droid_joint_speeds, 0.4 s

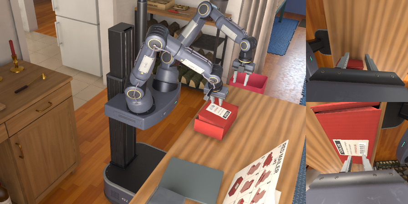R joints -22 26 -6 102 9 49 -78, 444 -32 135, 3 42 -91, -100 3 -2, 31. L joints -3 28 9 86 -25 73 -71, 496 190 162, -1 0 -100, 100 -3 -1, 50. Torso joints 493. Base. Camera 783 -1352 990, -39 74 -55, 87 49 3

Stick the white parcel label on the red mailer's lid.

[0.03, 0.04, 0.01, 0.07, 0.01, -0.10, -0.04, 0.72, 0.00, 0.00, 0.00, 0.00, 0.00, 0.00, 0.00, 0.55, 0.000, 0.000, 0.000, 0.000]
